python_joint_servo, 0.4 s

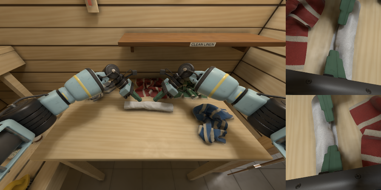R joints 111 29 -77 71 -66 73 -51, 610 -74 846, -10 65 -75, 99 0 -14, 0. L joints 109 21 -73 66 -72 73 -48, 615 19 840, -10 -65 -76, -99 0 14, 0. Torso joints 316. Base. Head 0 42. Camera 226 0 1223, 74 0 -67, 0 -100 0
right.servo_j([1.934, 0.502, -1.338, 1.238, -1.160, 1.267, -0.895])
right.gripper.move(0.000)
left.servo_j([1.897, 0.359, -1.274, 1.160, -1.263, 1.271, -0.838])
left.gripper.move(0.000)
torso.move(0.316)
base.move(0.000, 0.000, 0.000)
head.move(-0.002, 0.732)

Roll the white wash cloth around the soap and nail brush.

right.servo_j([1.932, 0.489, -1.338, 1.211, -1.161, 1.270, -0.912])
left.servo_j([1.895, 0.347, -1.276, 1.131, -1.264, 1.274, -0.857])
head.move(-0.004, 0.732)
